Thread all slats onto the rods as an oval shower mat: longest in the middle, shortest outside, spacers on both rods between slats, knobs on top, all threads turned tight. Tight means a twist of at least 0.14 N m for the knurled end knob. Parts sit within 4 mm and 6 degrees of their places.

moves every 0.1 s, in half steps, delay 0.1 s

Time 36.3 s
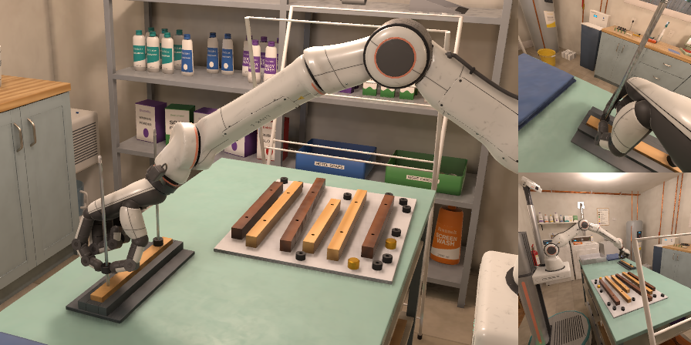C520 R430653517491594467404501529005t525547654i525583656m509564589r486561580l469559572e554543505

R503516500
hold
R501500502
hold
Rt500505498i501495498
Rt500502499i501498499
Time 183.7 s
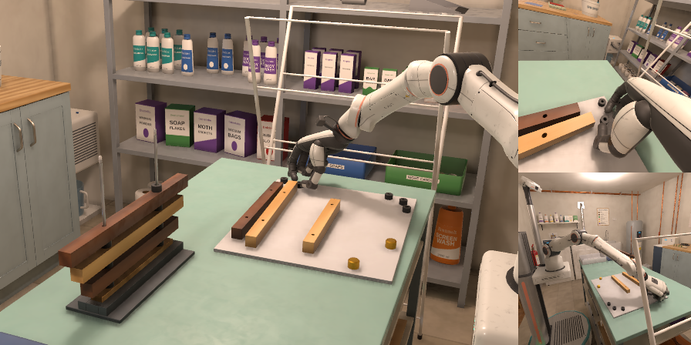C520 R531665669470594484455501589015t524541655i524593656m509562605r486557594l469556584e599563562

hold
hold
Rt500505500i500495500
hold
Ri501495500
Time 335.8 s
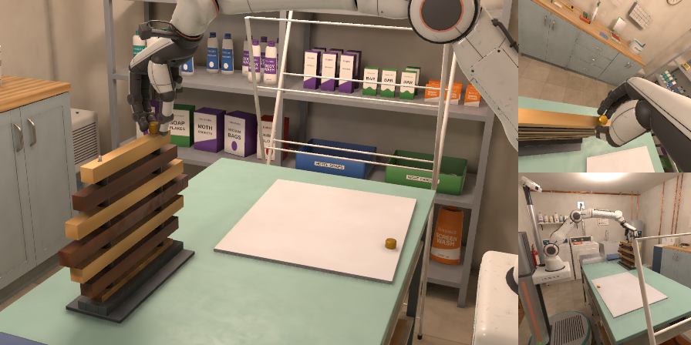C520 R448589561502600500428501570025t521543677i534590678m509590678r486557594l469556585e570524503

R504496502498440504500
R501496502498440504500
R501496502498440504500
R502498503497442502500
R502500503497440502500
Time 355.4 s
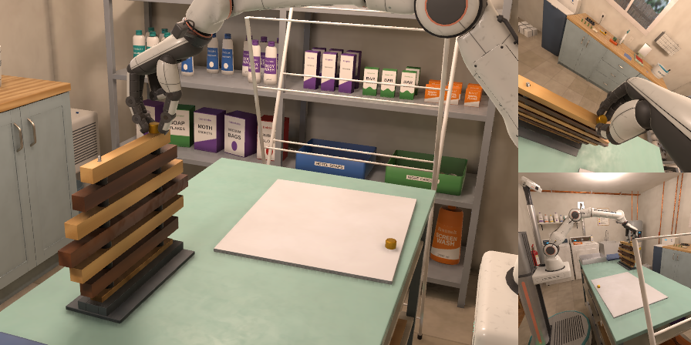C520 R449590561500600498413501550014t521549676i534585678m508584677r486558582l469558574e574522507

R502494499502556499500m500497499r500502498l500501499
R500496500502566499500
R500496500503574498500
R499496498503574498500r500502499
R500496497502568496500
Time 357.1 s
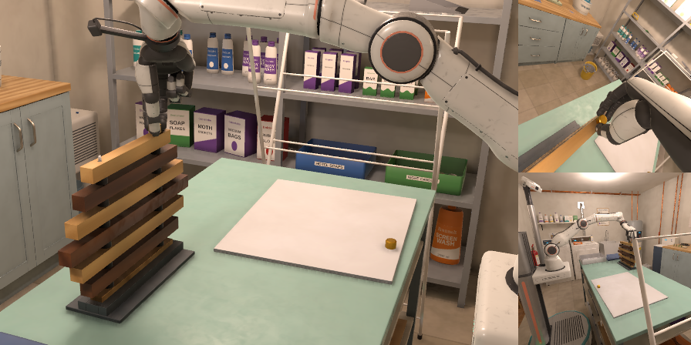C520 R448589561500600500491500600014t521549676i534585678m508584678r486561579l469560572e555539501

Rt502506498i499496499m500498499
Rt500501500i500499500m500499500
R503496500500498500500t500499500i500501500m500501500
R503496500500496500500t500499500i500502500m500502500
R504496502500484500500t500499500i500502500m500503500
R504498502500468500500t500498500i500503500m500503500
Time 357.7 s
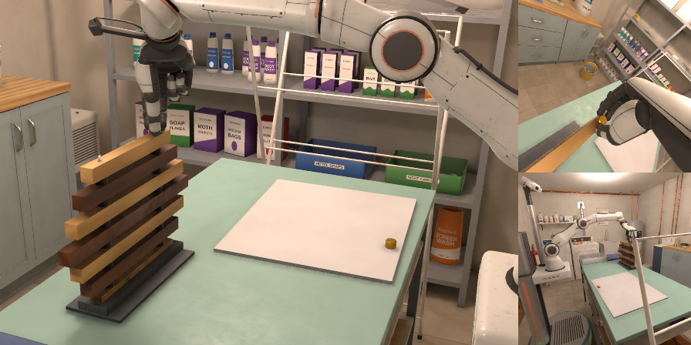C520 R448589561500600500488500599018t520546677i534587678m508586678r486561579l469560572e556538501

R506498501501448502500t500497500i500503500m500503500
R506498501500434503500
R506496501500428503500r500499502l500499502
R504496502500428503500t501499500r500495505l500500504
R504498502498432504500r500497508l500498505
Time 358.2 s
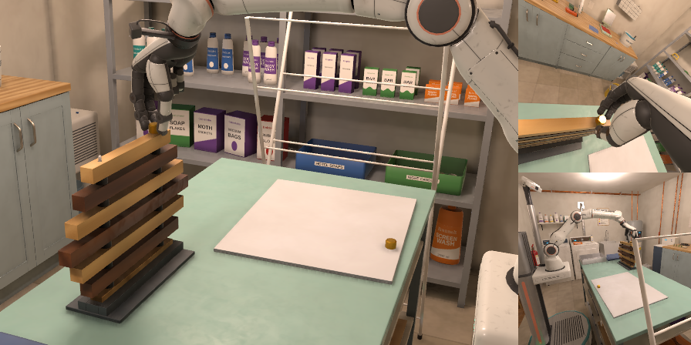C520 R449589561502600500437501578025t520543677i534590678m508589678r486560581l469559574e568525502

R502498503498438504500r500499505l501497508
R502498503498440504500m501501500r500500503
R503498500498440504500r500500503l501500502
R503500500498440504500l501500502
R503500500497442502500r500500503
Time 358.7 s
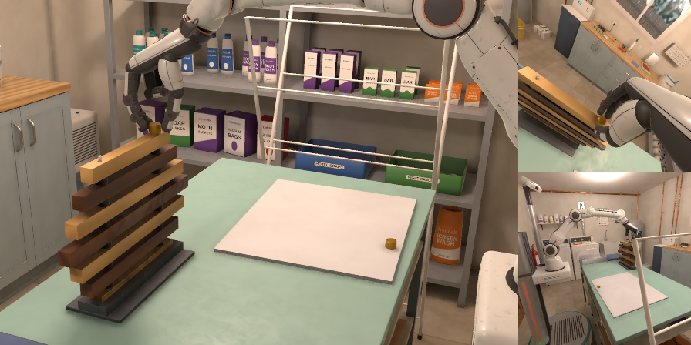C520 R449589561501600501404501528025t521543677i534590678m509590678r486557589l469556582e573523508

R502500503498440501500r500500503
R501502502498436501500r500500503l500499502
R503502500496440501500r500500503
R504502502496454501500
R504500499497472500500
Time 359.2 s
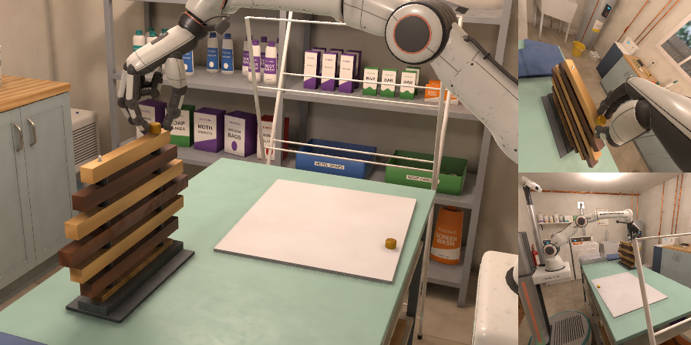C520 R448589562500600501404500473026t521543677i534590678m509590678r486557593l469555585e566535519

R504500499
hold
hold
R503500498
hold
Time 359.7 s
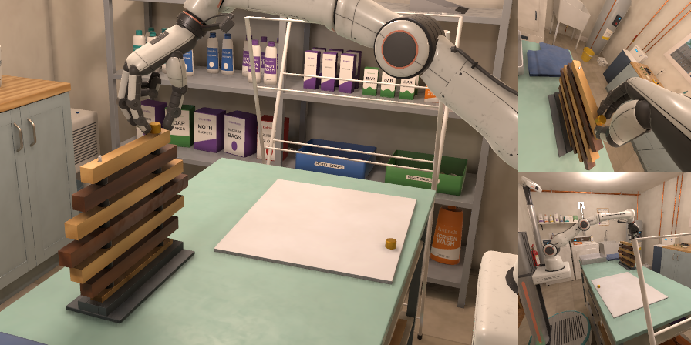C520 R449589562500600500406500465026t521543677i534590678m509590678r486557594l469555585e563541522

Rt500505500i499494500m500495500
hold
Rt500505500i500494500m500495500
Rt500501500i500500499m500498500
R503500500500502500500t500504499i499497499m499499499r500500499l501501499
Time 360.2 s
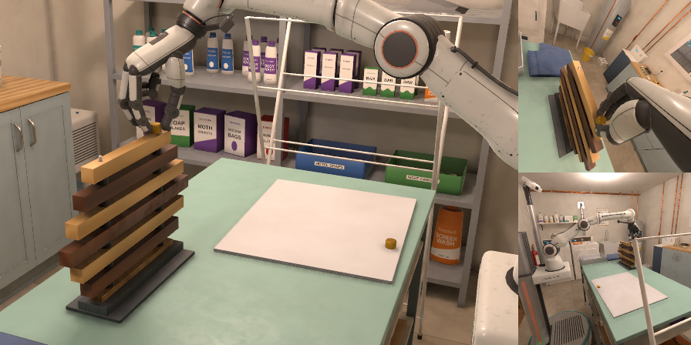C520 R448589562500600500406500465018t521546677i534586679m509586678r486557594l469555585e563541522

Rt501508497i499495498m499497498r500500496l501501497
R502498499500508500500t501507498l501501496
R503498498500520500500r500500496l501501496
R503498498500534500500r500500496l501501496
R502498496501546502500t502508498i499495499r500500496
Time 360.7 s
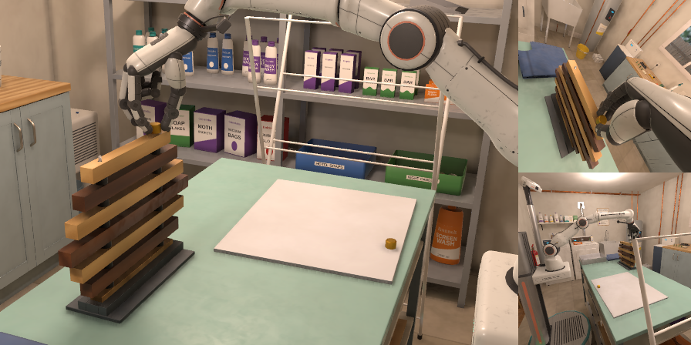C520 R449589562501600499403501476016t521548676i534585678m508585677r486557589l470557580e565538520

R502496496501554502500t502509498m500497499r499501496l500501497
R502496496501556502500i499494499r499501496l500500497
R502496499503554500500m500496499r500501496l500501497
R502496499503550500500r500501496l500501497
R502496499503552500500l500501497
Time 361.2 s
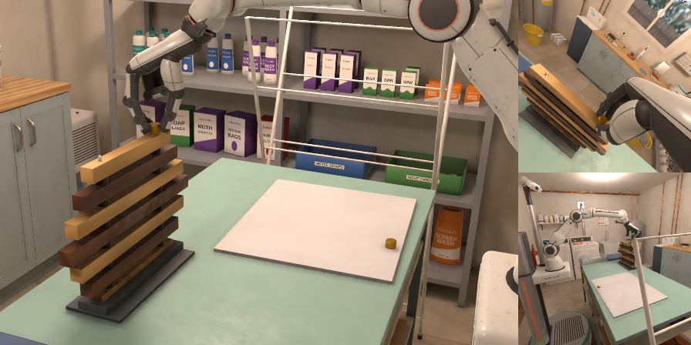C520 R449589562500600498403501526015t520548676i534584678m508585677r486558583l470558575e573524511

R502496499503550500500r499502498l500501498
R502496499502550499500
R502496499502554499500
R502498499503562498500r500502499
R502498499503572498500
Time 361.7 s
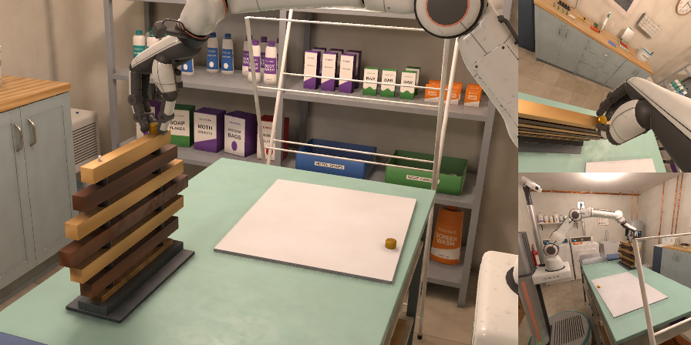C520 R449589561499600498429501570014t520548676i534584678m508585677r486560580l469559573e573522504

R500498500502574499500
R502498499502572499500
R502498499502560496500
R502498499502542496500
R502500499500524497500
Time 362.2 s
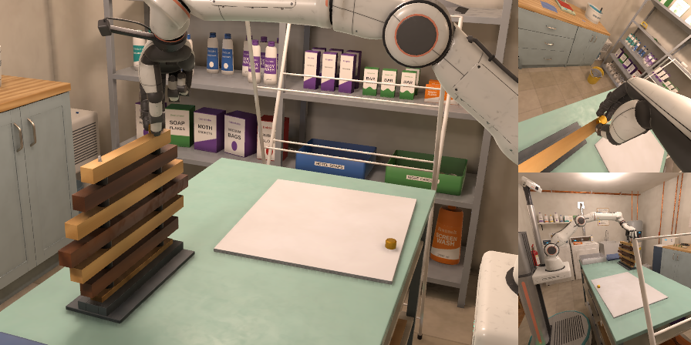C520 R448589561498600500484500599014t520548676i534584678m508585677r486561579l469559572e560533501

R503498498500510497500t503509497i498495498
hold
Rt503508498i499496498m500498499
R503498500t503506499
hold
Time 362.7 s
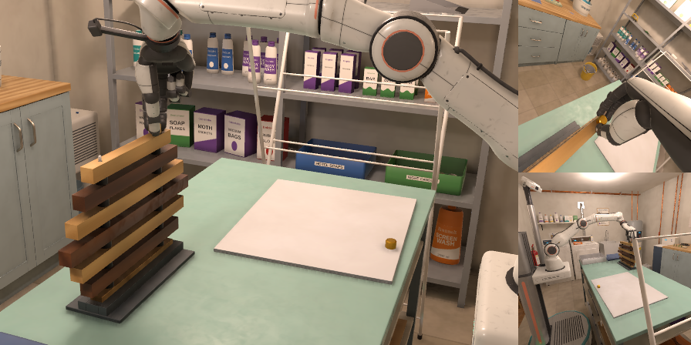C520 R448589561499600500491500600015t521548676i534584678m508585678r486561579l469559572e556538501

hold
hold
R503500500
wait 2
Rt502505499i499497500m500499500
Rt501502500i500499500
Rt500499500i500501500m500501500
R503500500500496500500t500499500m500501500
R503498500500484500500t500498500i500502500m500502500
R503498500500468500500t500497500i500502500m500503500
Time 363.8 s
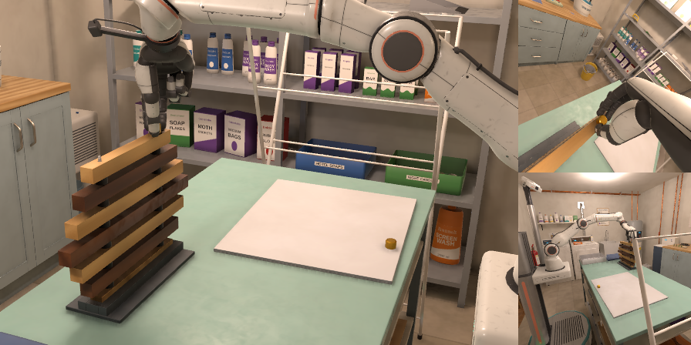C520 R448589561500600500490500599017t521547677i534585678m508586677r486561579l469559572e556538501

R504498502500448500500t500496500i500503500m500503500
R504498502500432503500
R507496502500428503500t499497500
R506494501500428503500i500501500r500499502l500499502
R504494502499432506500t500501500l500500503
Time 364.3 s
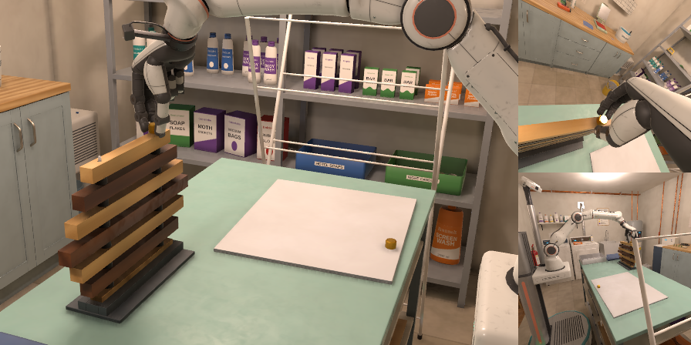C520 R448590561502600500442501582025t521542677i534589678m508589677r486561579l469559572e568525502

R504496505499438506500t500501500r500497509l500499505
R504496505498440504500i500501500r500499506l501497507
R501496502498440504500r500499504l501497507
R501496502498440504500m501501500r500500503l501499503
R503498500497442502500l501500503
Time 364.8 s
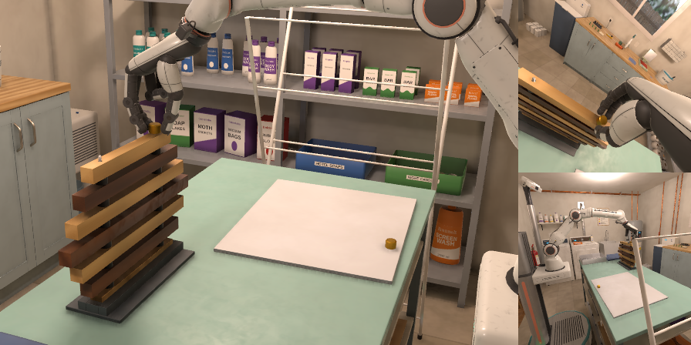C520 R448590561501600501406501533025t521543677i534590678m508589678r486559587l469556581e573523508

R502498503498440501500r500500503
R502498503498438501500r500500503
R504498502497440502500l500500501
R504500502496456501500r500499502
R503498500497474500500
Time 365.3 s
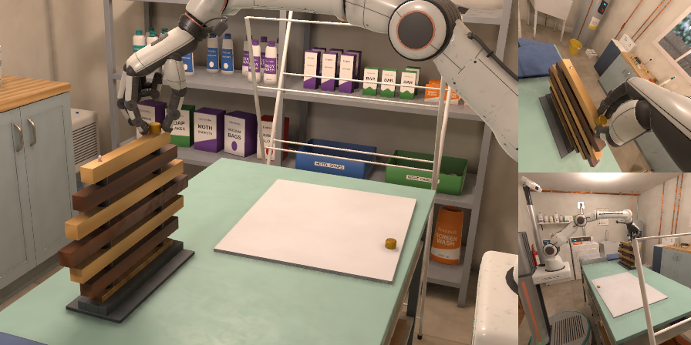C520 R448590562500600501403500476026t521543677i534590678m509590678r486558592l470556584e566535519

R503498500497488500500r500499501
R504498499
hold
hold
hold
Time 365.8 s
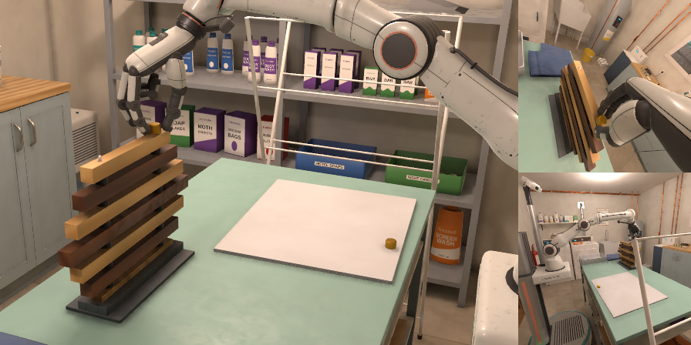C520 R448590562500600500407500464026t521543677i534590678m509590678r486557593l469556584e563542523

hold
R503500498
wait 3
Rt500505500i500495500m500496500
hold
R502498499500502500500t500505500i499494500m500495500
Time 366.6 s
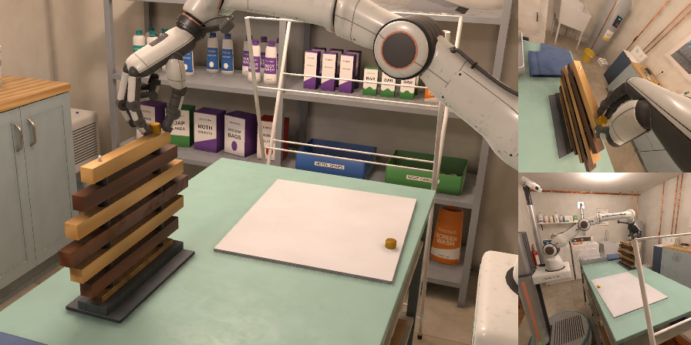C520 R448590562500600499406500465023t521544677i534589678m509589678r486557593l469556584e563542522

Rt500499500i499494500m500495500
Rt500501500i500499500m499500500
R503500500502504499500t501506498i500499499m499500499
R503500500502516499500t501511497i499498498m500499498r500501496l501500497
R503498498500528500500t501509498r500500496l501501496
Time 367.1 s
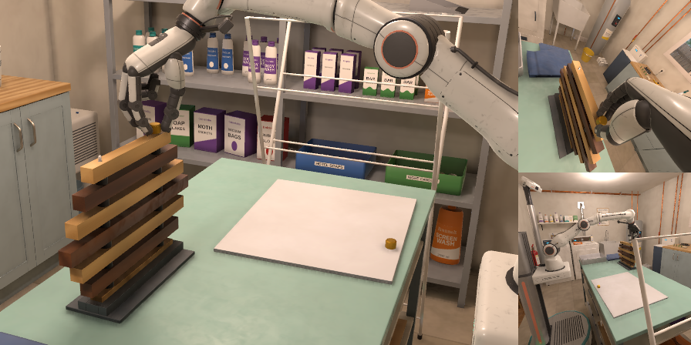C520 R448590562501600500406500467018t521546677i534585678m509586678r486557593l469556584e563541522

R503496498501542502500t501508498i499496499m500496499r500500496
R502496499501554502500t502509498i499495499r500500496l501501496
R502496496501556502500m499495499r500500496
R503494498503554500500t502510497r500501496l500501497
R502494499503552500500r499501496l500501497
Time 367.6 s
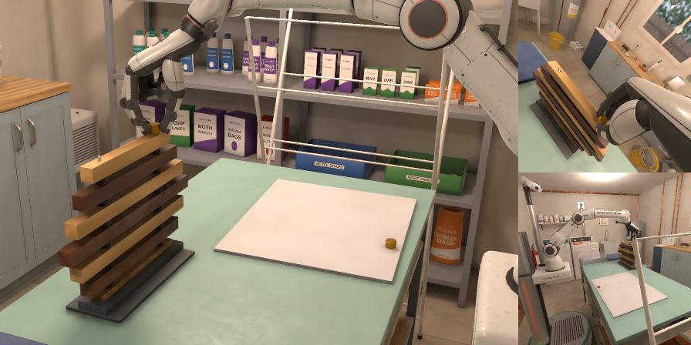C520 R448590561500600498400501507016t520548677i534584678m509586678r486557587l470557578e571527513

R502494499503552500500r499501496l500501497
R502494499503550500500
R502494499503550500500t502509498r500501497l500501497
R502494499502554499500
R502496499502558499500r500502498
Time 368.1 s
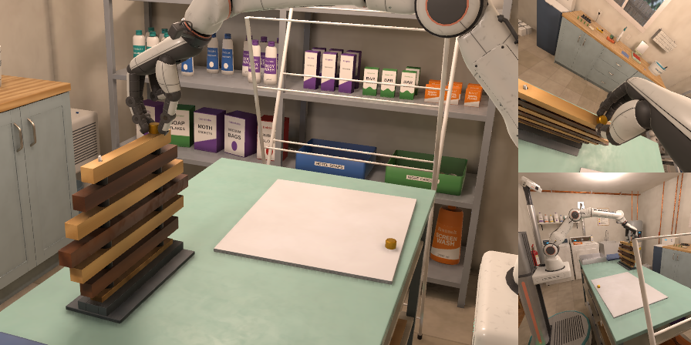C520 R448590561500600499415500553016t521548676i534585678m508586678r486558581l469559574e574522505

R502496499503568498500
R502496499503576498500
R499496498502574499500
R499496498500566497500
R500498497500550497500
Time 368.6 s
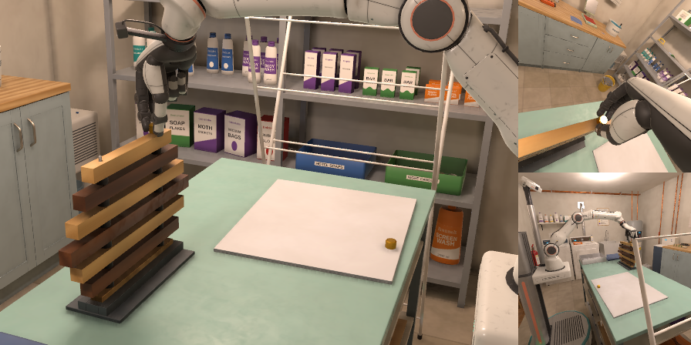C520 R448590561498600499465500594016t520548677i534584678m508586678r486560580l469559572e564528501

R503498498500532497500
R505498496500516497500
R503498498
hold
hold
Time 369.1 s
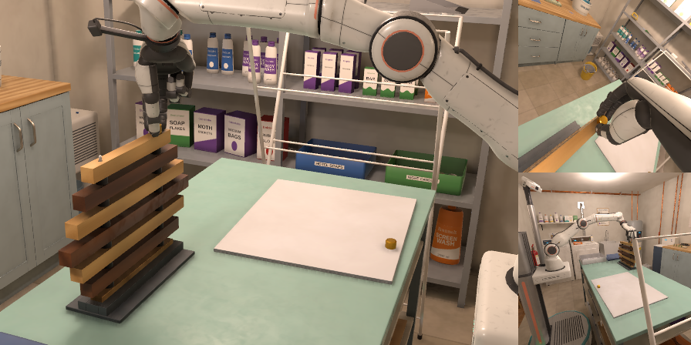C520 R448590561499600500492500600015t520548676i533584678m508586678r486560580l469559572e555539501

Rt501504499i500498499m500497499
R503498500500498500500t500499500i500499500m500499500
Ri500501500m500501500
R504498499500496500500t500498500i500502500m500502500
R503498500500484500500t500498500i500503500m500503500
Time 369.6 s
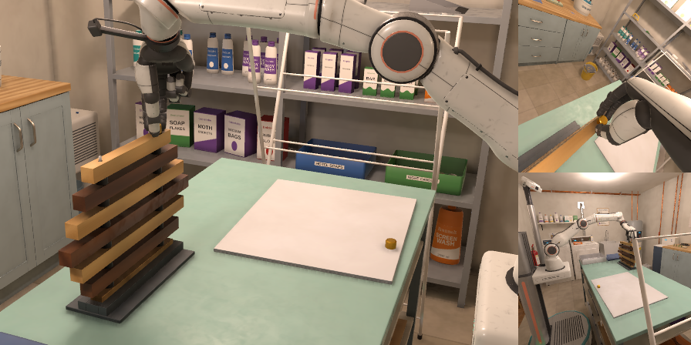C520 R448589561500600500491500600017t520547677i534585678m508587678r486560580l469559572e555539501

R503498500500468500500t500497500i500503500m500503500
R504498502500448500500t500496500i500503500m500503500
R506496501501432502500
R507496502500428503500
R505494504498428504500
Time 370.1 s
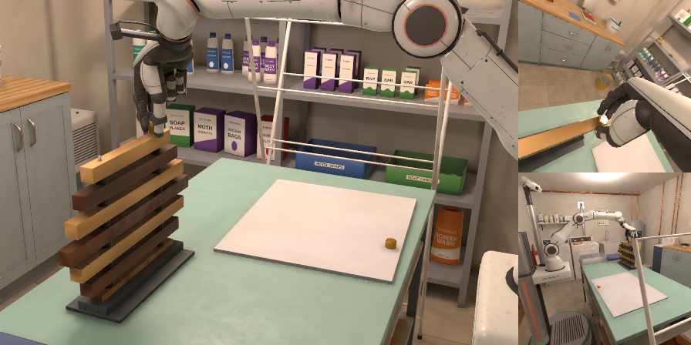C520 R448590561502600500454501589026t520543677i534589678m508591678r486560580l469559572e565527501

R504496505499430506500m500499500r500499502l501498503
R504496505499438506500r500500505l501498505
R504496502498442504500t501500500r500499504l500499504
R502496503498442504500r500499503l500500504
R502496503500442503500m501500500r500499503l500500504
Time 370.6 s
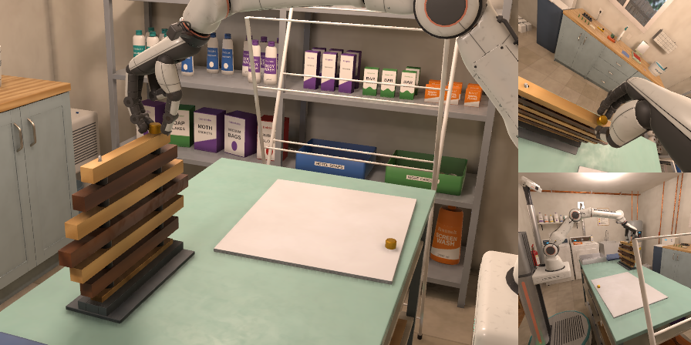C520 R449590561502600500410501544026t521542676i534590678m508590678r486559584l469558577e573522506

R502498503498442501500l500500504
R501498502497440502500r500500503
R501500502497436502500r500500503l500500502
R502500503497442502500r500500503
R502500503497454500500r500500503l501499501
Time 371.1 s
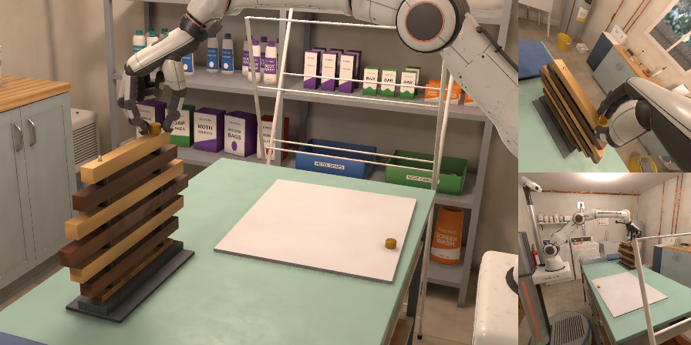C520 R448590561501600501401501487026t521542677i534590678m509590678r486558589l469557581e568531516

R503498500497472500500r500500503l501499501
R504500499l501499501
R506498501497498500500r500499502l501499501
Rl501499501
Rl500499501
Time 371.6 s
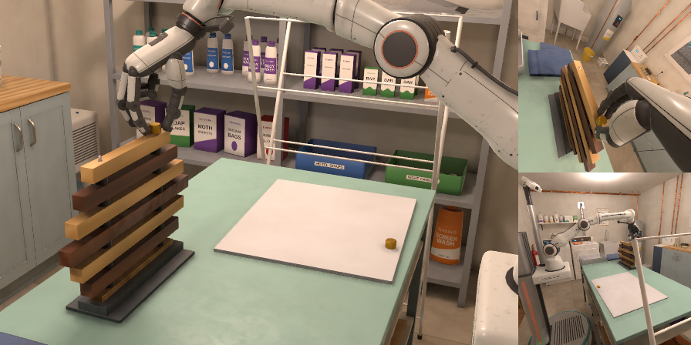C520 R448589562500600500407500464026t521542677i534590678m509590678r486558593l470556583e563542522

Rt500505500i500494500m500495500l500500501
R503498498
R503498498500502500500t500505500i500494500m500494500
Rt500499500i500499500m500494500
Rt500499500m500494500
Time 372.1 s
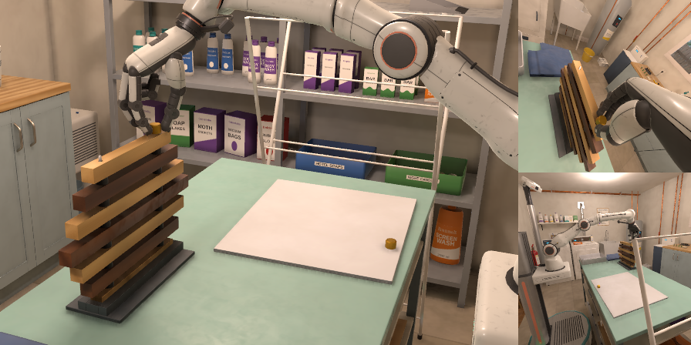C520 R448590562500600500406500465018t521546677i534585679m509585678r486557593l470556585e563542522

R502500499500502500500t501504499i499496499m500499499
R503500500500508500500t501510498i499494498m499499498r500500497l501500497
R503498500500520500500t501509498i499495499r500500496
R503498498500534500500t501509498m500498499r500500496l501501496
R503498498501548502500t502509498m500497499r500500496l501501496
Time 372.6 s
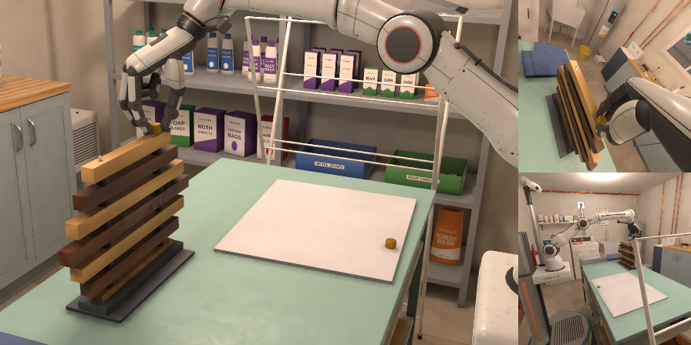C520 R448590562501600499404500473016t520546677i534584678m509584678r486557591l470556582e565538521

R503498498501554502500t503510497i499494498m500496498r499500496
R502496496503556500500t503511497r499501496l500501497
R502496496503554500500r500501496l500501497
R502496496503552500500r500501496l500501497
R503496498503552500500r500501496l500501497
